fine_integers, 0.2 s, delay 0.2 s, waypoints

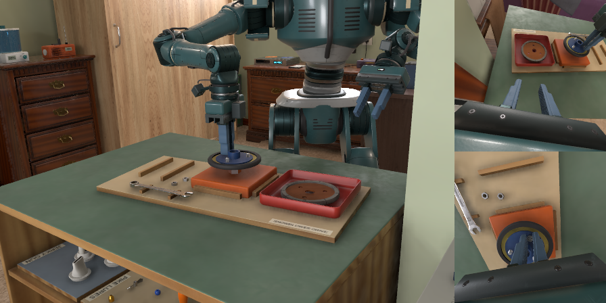R 502 -271 88, 0 1 -100, -93 37 0, 12. L 445 57 158, 55 -45 -70, -64 -77 -1, 36. Base. Camera 1516 -157 396, -95 -11 -30, -10 99 -4
50232,-27106,8813,-17655,25914,71,1218,44476,5724,15795,25252,-9083,10605,3597,0,0,0

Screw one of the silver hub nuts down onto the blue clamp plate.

50199,-27061,8850,-17085,26292,69,2218,44470,5641,15782,25341,-8968,10594,3597,-1,0,1
